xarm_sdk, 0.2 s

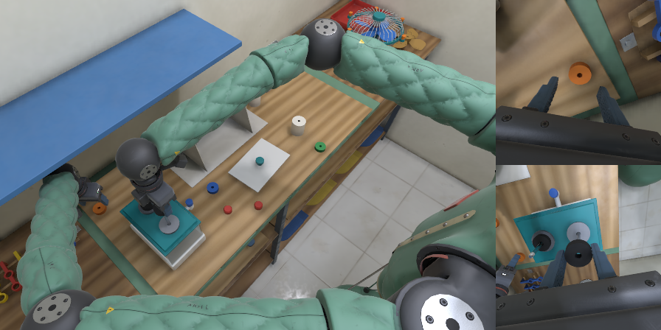R 647 407 270, 0 0 -100, -99 -14 0, 41. L 924 544 66, 14 -11 -98, 64 77 0, 64. Base. Camera 206 489 1021, 43 -37 -82, -65 -76 0
right.set_servo_cartesian([646.9, 406.6, 269.8, 179.9, -0.1, -81.7])
right.set_gripper_position(314)
left.set_servo_cartesian([924.1, 544.2, 66.5, 179.8, 10.2, 140.0])
left.set_gripper_position(492)
base.move(0.0, 0.0, 0.0)

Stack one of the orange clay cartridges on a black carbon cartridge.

right.set_servo_cartesian([647.0, 406.5, 257.8, 179.8, -0.1, -81.7])
right.set_gripper_position(240)
left.set_servo_cartesian([923.9, 544.9, 50.7, 179.9, 9.7, 140.0])
base.move(-0.1, 0.1, 0.0)
